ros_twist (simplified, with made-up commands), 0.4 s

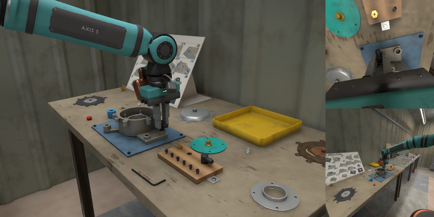R 711 -200 55, 1 2 -100, -99 13 -1, 16. Base. Camera 194 -791 383, 62 70 -34, 74 -67 -5

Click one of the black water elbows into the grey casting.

twist: {linear: {x: 0.000, y: 0.001, z: -0.044}, angular: {x: 0.00, y: 0.00, z: 0.00}}
gripper: {position: 0.000}
cmd_vel: {linear: {x: 0.000, y: 0.000}, angular: {z: 0.000}}
